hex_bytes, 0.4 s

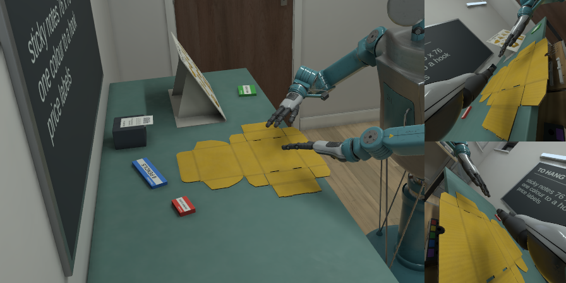R 198 717 1442, -27 92 -30, -54 -40 -74, 29, tips 56 104 74, 27 143 97, 4 153 102. L 247 717 1175, -35 92 20, 74 40 -54, 29, tips 55 -104 75, 26 -142 99, 4 -153 102. Base. Camera 1582, -3 46 89, 100 6 0

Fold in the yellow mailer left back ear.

81675C95E7E77F17FCB2080080080080080080080080080081A8A095B8087F5804B2A800800800800800800800800800800800800
